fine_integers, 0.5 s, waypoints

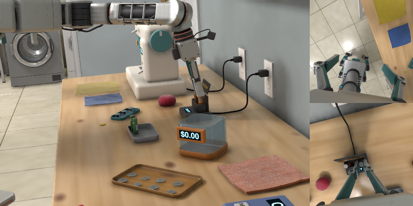R 489 -772 98, 12 -17 -98, -81 -58 0, 14. L 494 -26 254, 0 0 -100, 0 -100 0, 144. Camera -1028 -1422 511, 85 46 -26, 45 -89 -8
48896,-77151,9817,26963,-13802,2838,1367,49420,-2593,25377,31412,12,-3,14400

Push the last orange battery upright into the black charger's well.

48921,-77172,7980,26952,-13809,2870,619,49422,-2584,25380,31413,14,-5,14400
